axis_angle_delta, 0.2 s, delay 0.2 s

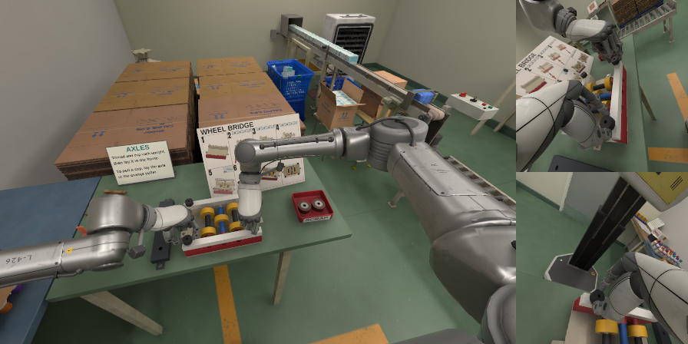R 483 -66 99, 0 0 -100, -97 25 0, 11, tips 15 31 134, 17 68 135, 7 48 68, -11 47 60. L 481 141 98, 0 0 -100, -53 85 0, 10, tips 16 -33 134, 27 -68 136, 7 -49 68, -12 -46 60. Base. Camera 138 -14 665, 71 -13 -69, -18 -98 0

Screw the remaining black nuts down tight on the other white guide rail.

right position: -0.1 0.1 -0.9; rotation: 0.00 -0.02 -1.00 19.0; gripper: 0.0; thumb: 0.3 2.7 -1.0; index: 0.4 -2.7 -1.1; middle: 0.0 0.0 0.0; ring: 0.0 -0.1 0.0
left position: -0.1 0.0 -1.0; rotation: 0.01 -0.01 -1.00 19.3; gripper: 0.0; thumb: 1.3 -2.8 -1.1; index: -0.5 2.8 -1.3; middle: 0.0 0.0 0.0; ring: 0.0 0.0 0.0
base: 0.0 0.0 -0.1
